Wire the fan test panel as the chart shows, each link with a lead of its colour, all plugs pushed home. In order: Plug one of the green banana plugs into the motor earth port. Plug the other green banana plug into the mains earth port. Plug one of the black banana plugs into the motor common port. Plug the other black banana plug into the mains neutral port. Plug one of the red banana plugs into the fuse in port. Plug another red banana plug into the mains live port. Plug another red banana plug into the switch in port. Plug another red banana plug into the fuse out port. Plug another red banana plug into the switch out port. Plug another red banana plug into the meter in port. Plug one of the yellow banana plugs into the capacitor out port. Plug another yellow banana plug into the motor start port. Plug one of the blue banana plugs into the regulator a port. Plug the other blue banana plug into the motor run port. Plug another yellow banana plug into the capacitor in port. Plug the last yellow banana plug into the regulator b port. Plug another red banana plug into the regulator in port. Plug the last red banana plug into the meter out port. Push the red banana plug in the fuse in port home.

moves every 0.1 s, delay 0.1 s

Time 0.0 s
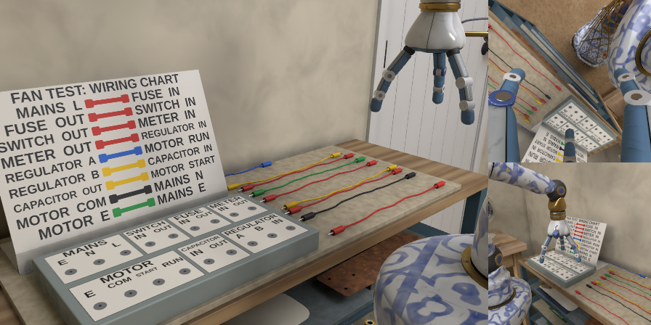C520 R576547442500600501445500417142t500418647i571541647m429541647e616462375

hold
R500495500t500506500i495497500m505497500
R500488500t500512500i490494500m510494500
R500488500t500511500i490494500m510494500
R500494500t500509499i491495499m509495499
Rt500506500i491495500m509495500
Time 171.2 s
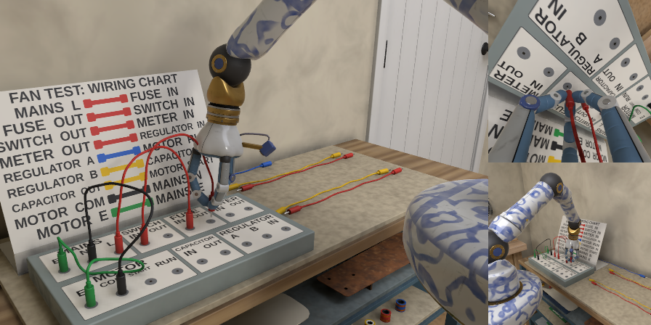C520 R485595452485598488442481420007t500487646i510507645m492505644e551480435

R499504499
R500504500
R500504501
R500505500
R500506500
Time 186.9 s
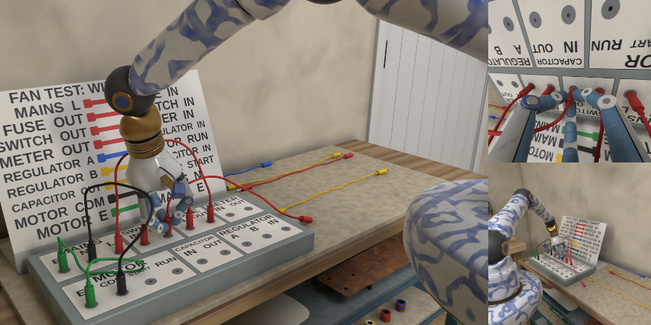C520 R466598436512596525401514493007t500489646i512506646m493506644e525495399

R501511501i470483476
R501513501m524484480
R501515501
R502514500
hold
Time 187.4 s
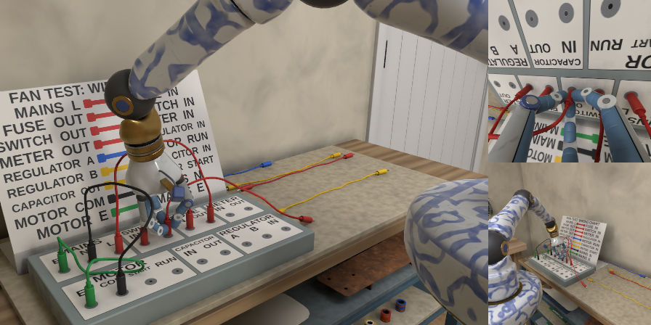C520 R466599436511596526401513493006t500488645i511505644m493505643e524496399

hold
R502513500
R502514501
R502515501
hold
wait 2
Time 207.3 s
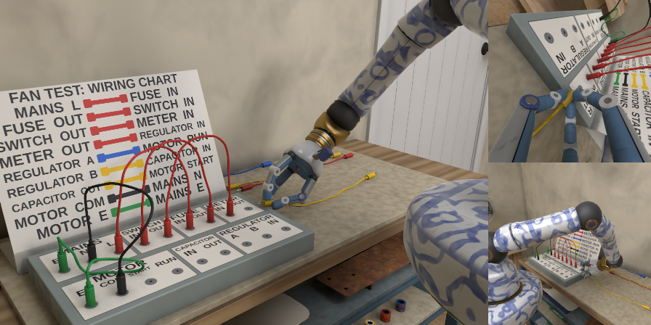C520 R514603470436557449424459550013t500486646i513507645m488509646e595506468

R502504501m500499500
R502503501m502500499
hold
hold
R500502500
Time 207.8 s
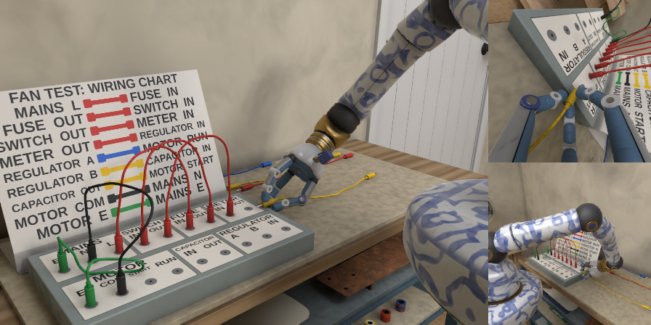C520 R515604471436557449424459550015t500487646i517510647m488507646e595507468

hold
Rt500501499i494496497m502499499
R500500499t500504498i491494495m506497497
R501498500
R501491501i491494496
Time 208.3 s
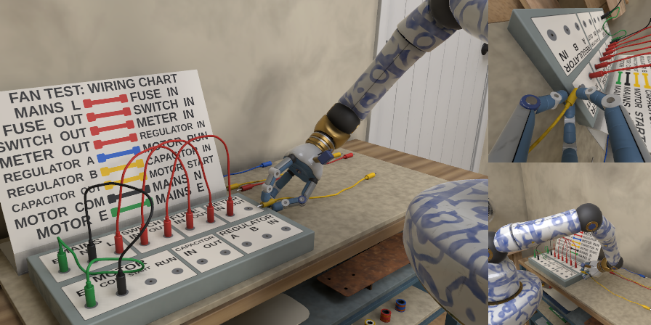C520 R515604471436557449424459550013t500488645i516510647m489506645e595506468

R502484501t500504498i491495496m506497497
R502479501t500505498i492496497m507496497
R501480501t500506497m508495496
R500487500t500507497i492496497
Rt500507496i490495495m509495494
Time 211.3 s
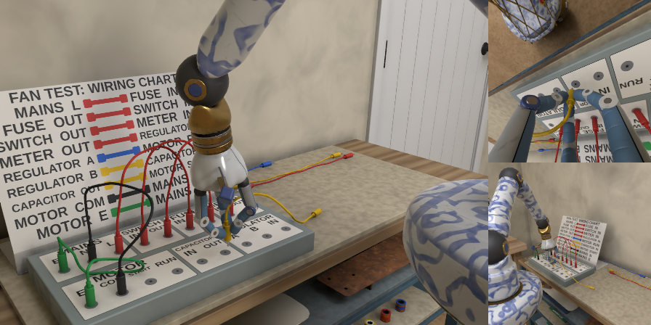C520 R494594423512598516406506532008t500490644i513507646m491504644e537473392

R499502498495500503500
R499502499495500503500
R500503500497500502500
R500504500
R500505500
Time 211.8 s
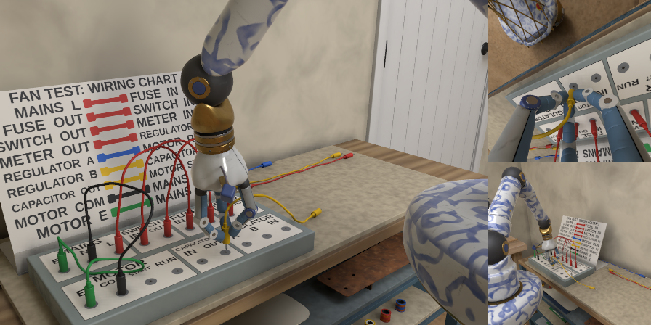C520 R493595422509599511405505532008t500490644i513507646m491504644e538472396

R500506500
R500506500t499509496m510494494
R500505500
Rt499510495i489492494m511493493
Rt499512493i487491492m513492492
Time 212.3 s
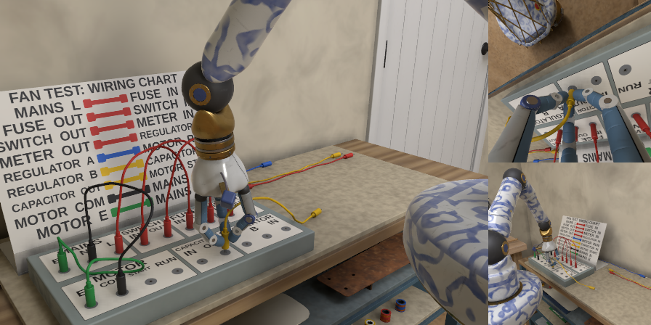C520 R493597422508599510405505532007t500490645i513507646m491504644e537474396

Rt499513492i485490490m515491490
Rt499513493i485490491
R501503500t499520487i476485483m523486482
R501506500t499521486i474484481m525485480
R501509500t498522486
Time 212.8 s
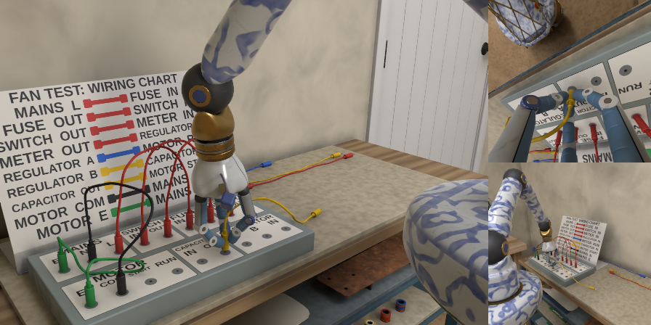C520 R493598422508599510405505532006t500490644i512507645m491503644e536474396

R501511500t498521486i474484480m525486480
R501513501t498521486
R501515501t500520487i472483478m526488480
R501513500
R501511500
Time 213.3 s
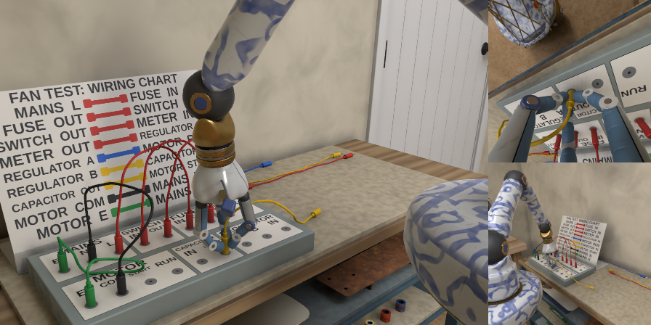C520 R493600422508599510405504532005t500491644i511508644m490502643e535475396

R501511500
hold
hold
R501506500t500518489i476485483m524490483
R501502500t500509496i488492494m512495494
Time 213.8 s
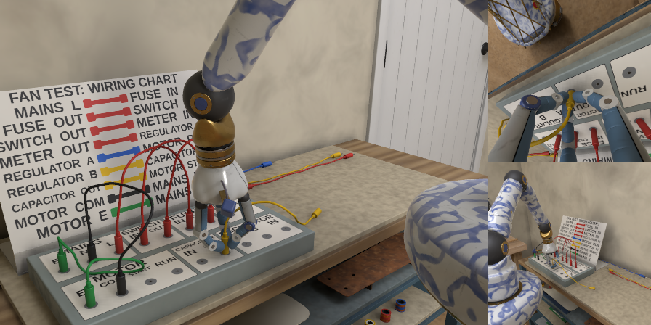C520 R493600422508599510405504532005t500491644i510508644m490502643e535476396

R501502500t500499500i499500500m501500500
Ri501500500m499500500
R501502500t500499499i501500499m499500499
Rt500498499i501500499m499501499
Rt500497500i502501500m498502500
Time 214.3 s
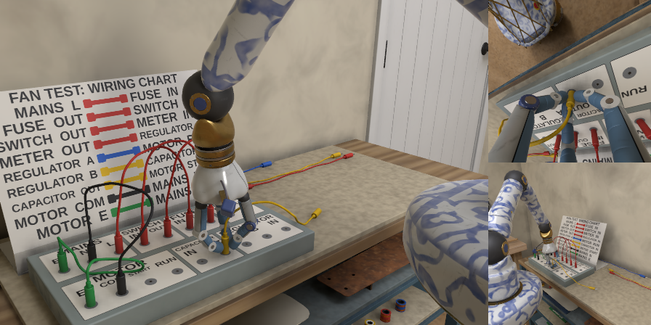C520 R493600422508599510405505532011t500488644i513509644m488502644e535475396

R500498500t500497500i502501500m498502500
R499487498i502501500m499501500
R496474496t500498500m498502500
R491462492t500496502i502500501m497504502
R486454490t500496502i502500502m497505502
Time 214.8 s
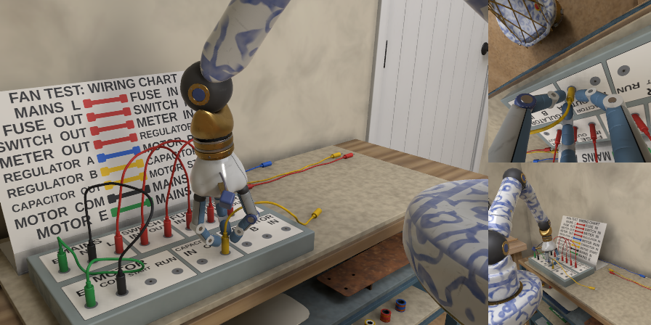C520 R492593421508599510405505532017t500484644i515510644m485505644e539471394

R487451494t500496502i502500502m497504502
R494454504t500497501i502500501m498503501
R507468523e514487505
R519484538
R524495543
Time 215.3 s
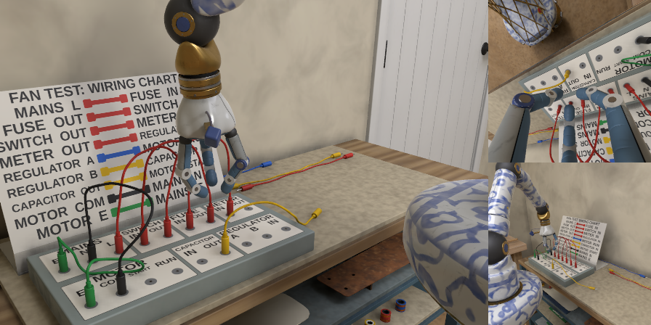C520 R489573423508599511405504532025t500479646i518510646m482510646e546463394

R523499538
R514500523
hold
hold
hold
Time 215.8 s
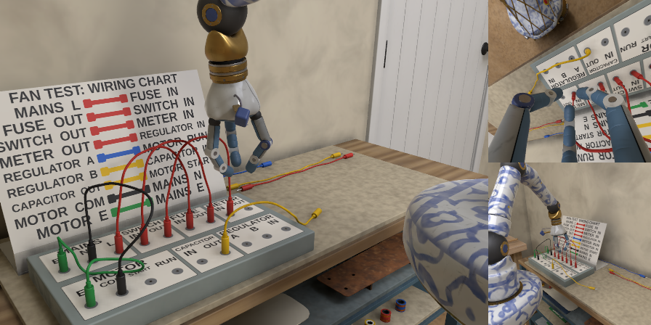C520 R498572438508599510405505532025t500479646i518510646m482510646e550461400

R506493504501496498500
R513487510503491497500
R523488518505484494500
R532494524507478491500
R535500527507475488500
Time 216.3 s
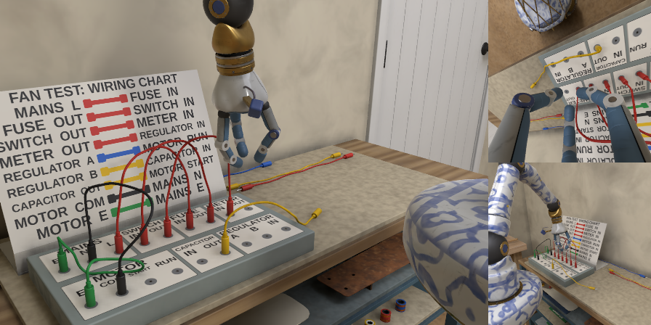C520 R504568443512598517402509516025t500479646i518510646m482510646e554458400

R535505527507475487500
R534513526507475486500
R533520525507475486500
R531526523506476484500
R528531521506477483500
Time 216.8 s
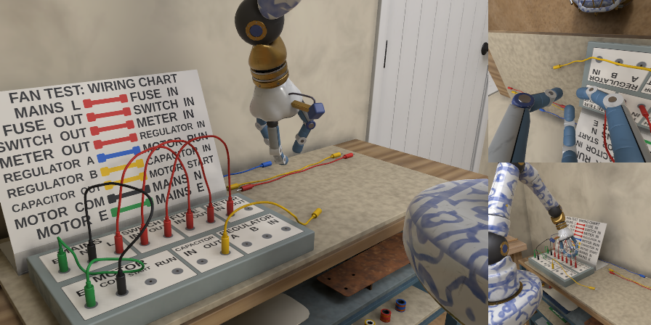C520 R521572456521591535407530479026t500479646i518510646m482510646e554458400

R525534520505477482500
R524536518505477482500
R524537518504478481500
R523537517504479480500e462541489
R520534515503482481500e465543487
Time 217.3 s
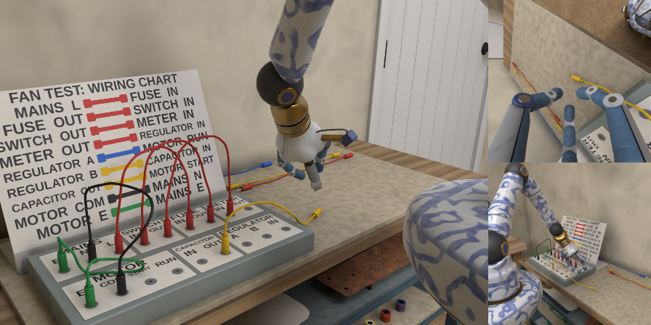C520 R536591468531578554440561448026t500479646i518510646m482510646e537475399

R516530511503485484500e471541488
R510524507502489489500e479533491
R505518504501494493500e485524493
R502509501e492513496
R500503500500499499500e497505498
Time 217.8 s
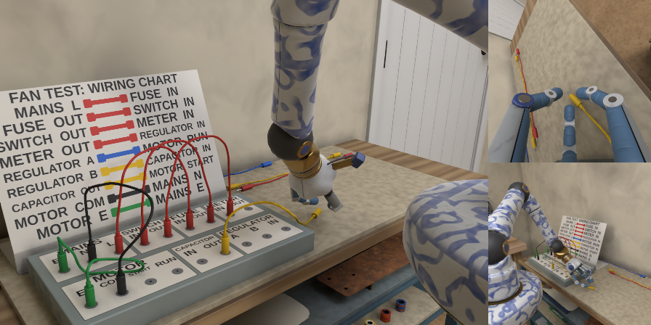C520 R541604473536569563466573440026t500479646i518510646m482510646e527489395

Re500501499
hold
R499501501
R493507505501499500500
R488513508502497500500
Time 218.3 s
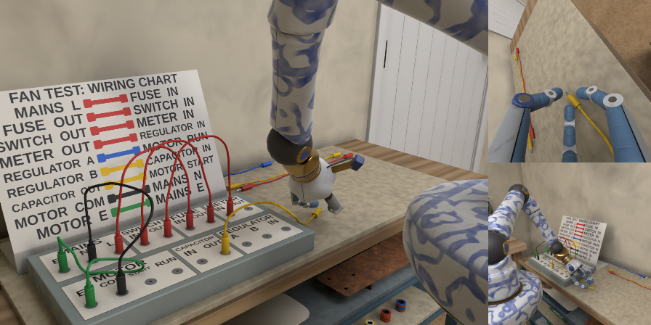C520 R541605473536569564467573440026t500479646i518510646m482510646e526491395

R491516509
R497515507t500502500i498499500m501500500
R501511505500499500500t500504500i496498500m503498500
R501506502t500504500
R500503500t500504501i496498501m503499501
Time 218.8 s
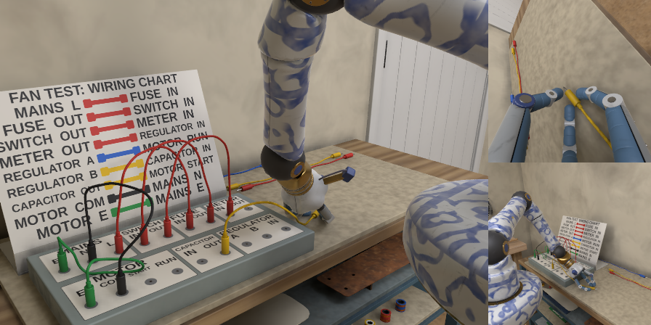C520 R538611477534567566469574440020t500482646i516509646m484509646e523498396

Rt500504501i496499501m503499501
R500502500t500503500m504499501
Rt500504498i495499498m504499499
Rt500501500i498501500m503501500
Ri498502500
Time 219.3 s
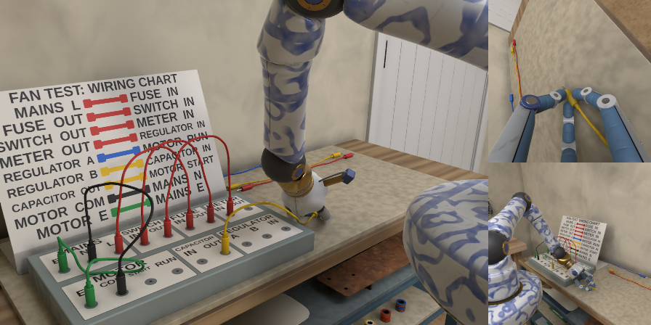C520 R538612476534567566469574440011t500488646i513505647m487505646e523499396

R501499500
R501492500497501503500m503502500
R500485500493503507500
R496481501487505513500i497501499m504501499
R491481501482507518500
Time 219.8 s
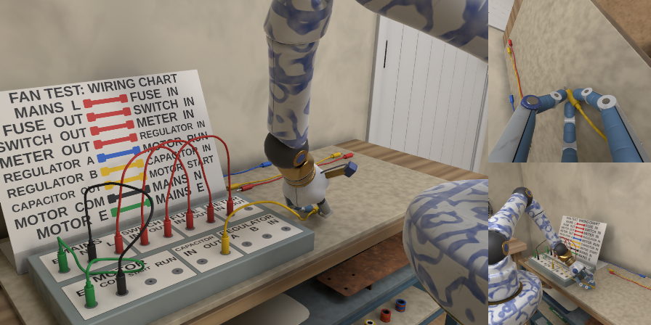C520 R537607476529576558460565435013t500487647i513507648m487508647e529488402

R486483501479508520500
R483486501478508520500i496500498
R481488501477509520500m504499498
R479488501477509520500m504498498
R479490501476509519500i496499498
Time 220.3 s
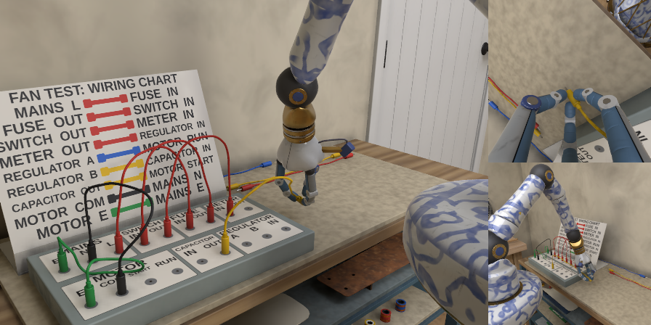C520 R528601475505597522434520427013t500487647i513508647m488508647e559471433

R479492499476509518500i495499498m504498498
R480496497475510516500
R481499495477509515500i495499498m505498498
R484503493483506511500
R488505493491503506500
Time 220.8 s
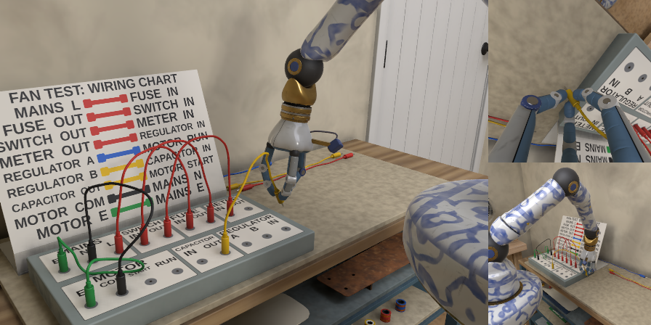C520 R518599473481597486425476439012t500487647i513507647m488507647e580480453

R492504494i494499498
Rm505499498
R500500499499500501500
Rm506499498
R500500500
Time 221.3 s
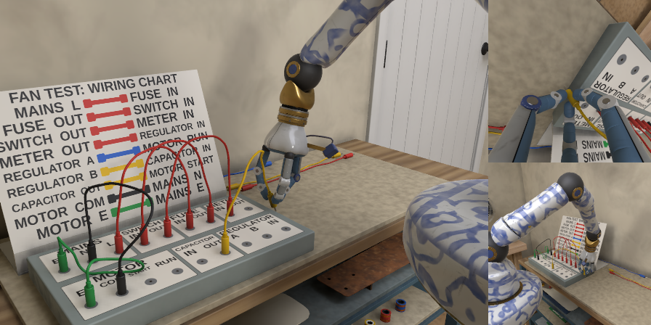C520 R516600471479596483425473440012t500487647i512507647m487507647e580482455

Ri494499497
Rm506499497
R497502499i493499497
R495504497
R495504497
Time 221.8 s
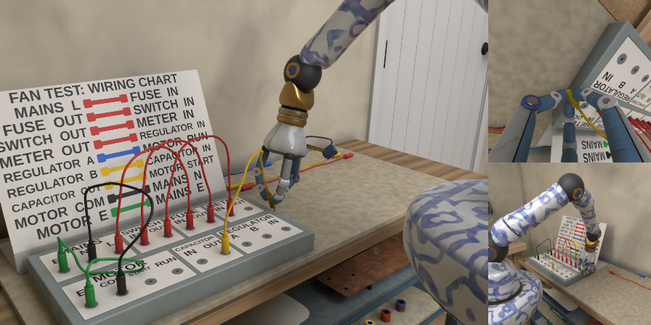C520 R515601471479596483425472440011t500487647i512506646m488507647e579483455

R496503497m507499498
R497502498
R497501497i493500498
R497501497m507500497
R496501497
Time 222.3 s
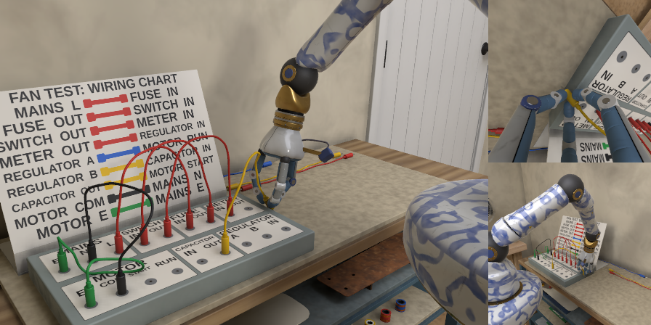C520 R514602470479596483425473440011t500486647i512505646m488505647e578484455

R496501497t500500499
R496501497i492502498m507502498
hold
Rt500502499i492503498m507503498
hold
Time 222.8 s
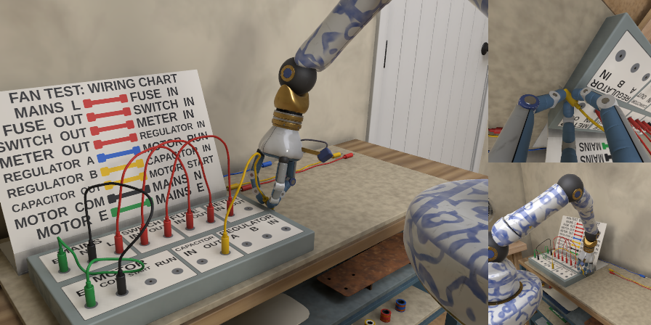C520 R513602469479596483424473440011t500485647i512505647m488505646e577483454

Rt500503500i491504498m507504498
hold
R496502497i491504498
Rt500503499m507504498
hold
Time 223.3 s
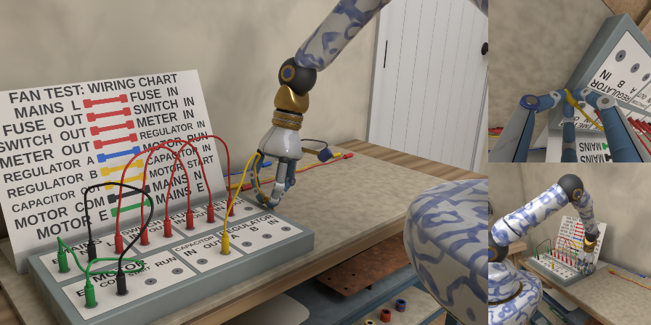C520 R513602469479596483424473440011t500485647i512506647m488505646e577483454

Ri491504498m508505499
Rt500504499i491505497
hold
hold
Rt500507497i494501498m505501498
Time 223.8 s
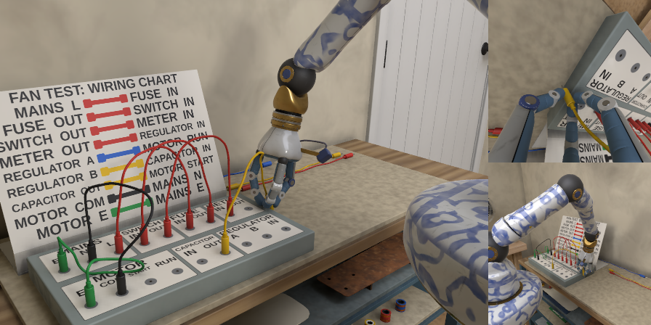C520 R513602469479596483424473440013t500482649i506511645m493511646e577484454

R497500497t500509496i502497500m499499499
Rt500510496i504496501m497498500
R497501497t500511495i503498501
Rt500512495i503498501m496497501
Rt500513495
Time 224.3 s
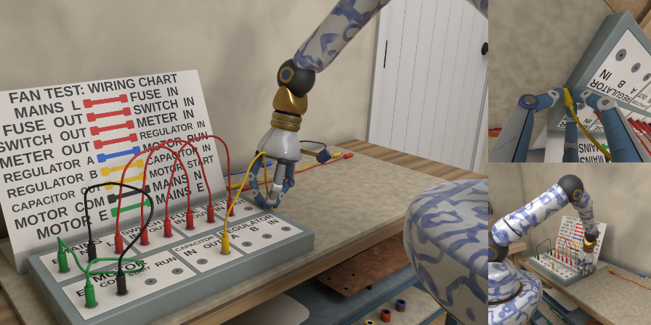C520 R513602469479596483424473440013t500482648i509508646m491509646e577484454

Rt500514494i503498500
Rt500508497i499497501m501496501
R498500498t500505498i497497501m499498501
R500498500t500504498m498499500
R505495504t500506498i498498499m502497499
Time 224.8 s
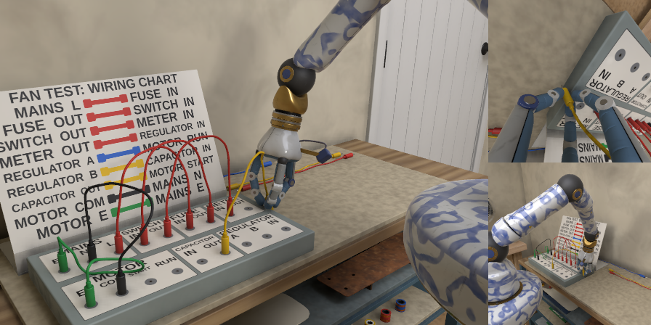C520 R513602469479596483425473440012t500481649i509506647m490507647e577484454

R508490507t500512495i493495495m509494495
R508485506i491494494m511494495
R505485504t500510496i490494494m511494494
R503491502t500510495i489493493m511493493
R501497500t500511495i488492492m512493493
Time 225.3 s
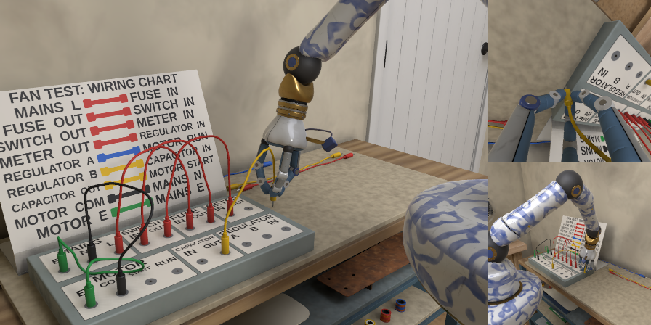C520 R516596471479596483425473440008t500485647i508505647m491506646e581480453

Rt500512494i487492491m513492492
hold
R500496500500501499500t500513493i486491490m515491491
R500483498500506498500t500514493i485490490m516491490
R500469493500512496500t500515493i484490489m517490489
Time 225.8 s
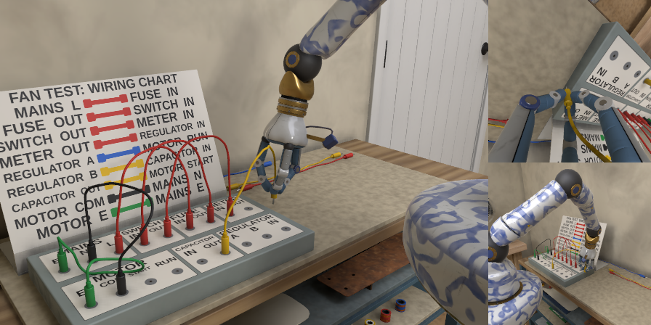C520 R516593471479596483422473443007t500485647i508505646m492506646e581478452

R500460480499520494500t500516492i483489488m518490488
R499457470499527492500i482489487m519489488
R498457462499530491500t500517491i481488486m520489487
R498460458499530492500
R496465454500530492500
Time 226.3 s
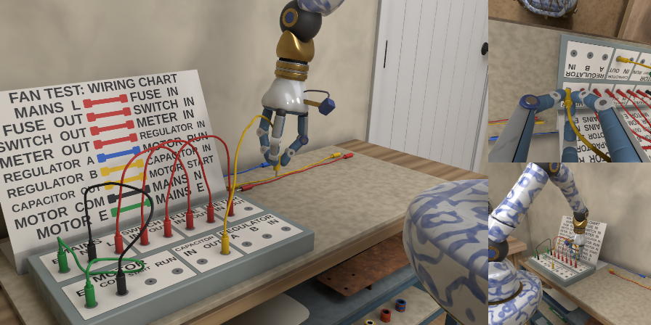C520 R515572456485598491403484484006t500485647i508505646m492506646e578458430

R493471451500530492500
R489478448501531493500
R486485447502531494500
R483491446502531494500
R480497446502531495500
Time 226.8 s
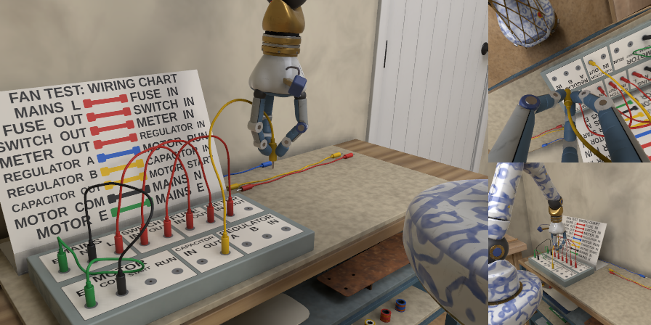C520 R511562432493600499406494532006t500485647i508505646m492506646e575450411

R478504448503531495500
R475510450504531496500
R472516453504531497500
R470522456505531498500
R469528461505531498500
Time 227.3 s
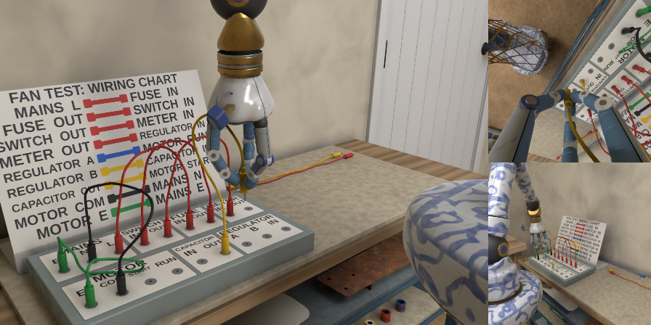C520 R497568404503600507441496580006t500485647i508505646m492506646e558455397

R468533468506531499500
R466538479507530500500
R464540491507530500500
R461536505507530501500
R460528515508529501500
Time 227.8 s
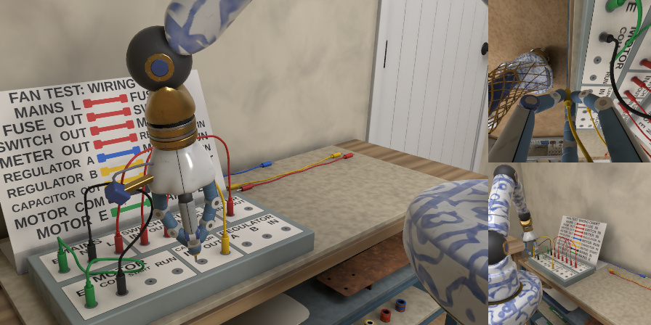C520 R481585394511598514485487598006t500485647i508505646m492506646e539470388

R465517519507523502500t500518491m519488487
R472510517505516502500
R482508513502509501500
R491508508501503501500
R496505504
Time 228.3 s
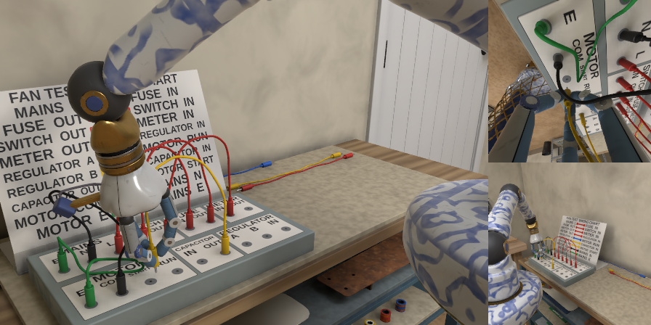C520 R466593401515597519516479596006t500485647i508505646m492506646e526489386

hold
R500500500
hold
R500501500499500501500
R499502500495500503500
R499504500493500505500
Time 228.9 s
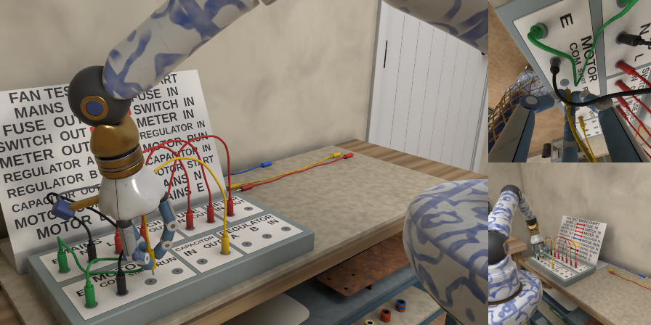C520 R466594402513598517516481597006t500485647i508505646m492506646e526489387

R499504499495500504500
R500504500
R500505499
R500506500
R500506500
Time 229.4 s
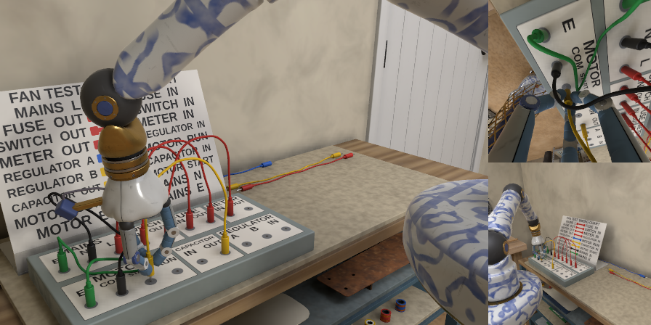C520 R465597401509599512517486598006t500485647i508505646m492506646e527489389

R500506501
hold
hold
hold
R501505500
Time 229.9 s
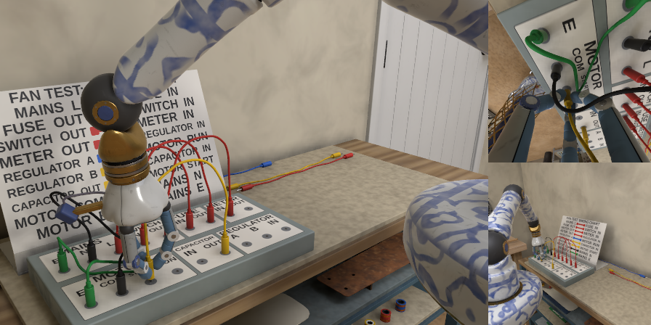C520 R465598401509599512517486598006t500485647i507505646m492506646e526490389

R501509500t500525485i474484478m526484478
R501511501t500527483i471482475m529482475
R500513501m529482475
R501515501
R500515501
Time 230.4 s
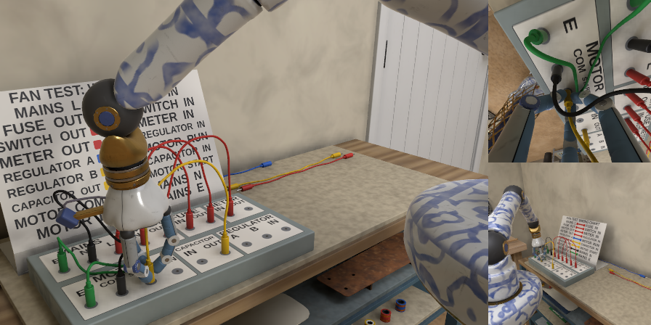C520 R465600401509599512517487598005t500487646i506506645m493506645e525491389

hold
R501513501
hold
R503510501
hold
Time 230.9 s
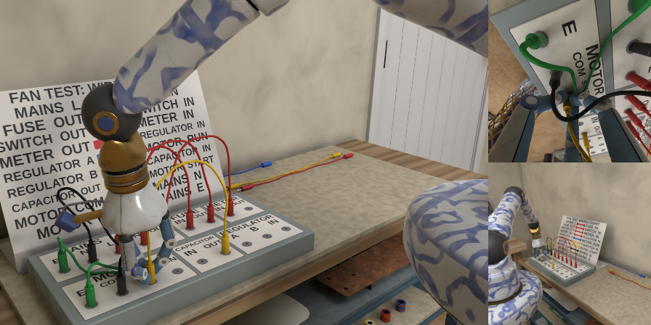C520 R464601401508599512517487598003t500488645i504505643m496509645e525492389

hold
R503506501t500522487i478485481m524482479
R505500501t500508495i492498494m506491493
R504498501t500494501i508508502m488501502
Rt500489502i514512504m481505504
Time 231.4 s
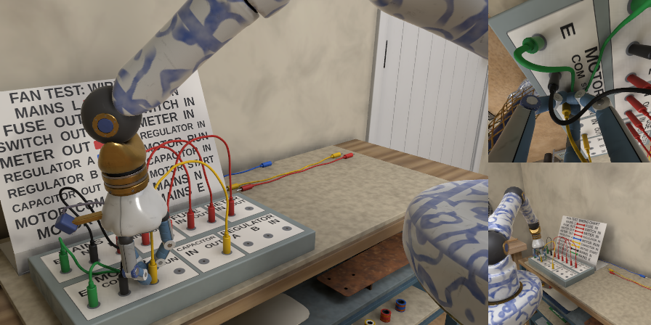C520 R464602402509599512517487598002t500488645i505499642m500510642e525492389

R503499501t500490502i516514505
R502499501t500492502i515511505m486503504
Rt500494502i511508503m493499502
R500498500m497498501
R501486496500502500500t500495501
